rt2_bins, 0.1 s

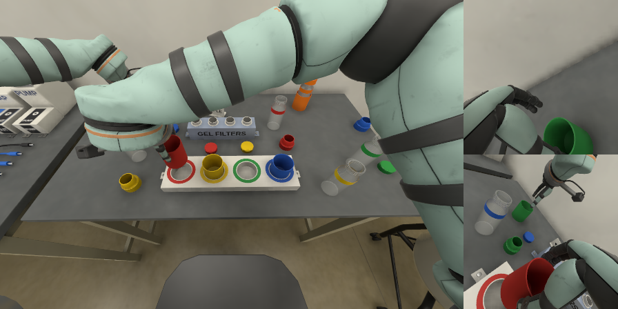R 409 157 144, 0 0 -100, 98 18 0, 52, tips 13 7 105, 17 71 105, 3 72 105. L 649 330 108, 0 0 -100, -87 -50 0, 73, tips 13 3 104, 18 -82 105, 3 -82 105. Base. Head 0 43. Camera 172 3 441, 59 0 -81, 0 -100 0

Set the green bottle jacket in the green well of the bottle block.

0 128 128 128 128 128 128 137 128 128 128 128 128 128 128 128 128 128 128 128 128 128 128 26 128 128 128 128 128 128 128 128 128 128 128 128 128 128
